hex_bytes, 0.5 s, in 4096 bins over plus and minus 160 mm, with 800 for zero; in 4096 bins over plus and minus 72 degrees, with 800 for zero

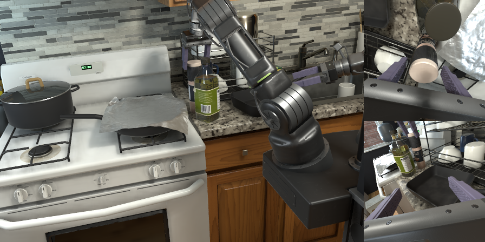R 418 444 1327, -92 30 25, 26 0 96, 110. L 28 375 1405, -11 96 27, -93 0 -37, 80. Camera 581, -3 41 91, 100 7 0

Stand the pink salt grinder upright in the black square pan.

8007FB7FB80080080000080180E9EA7FE801800A2E
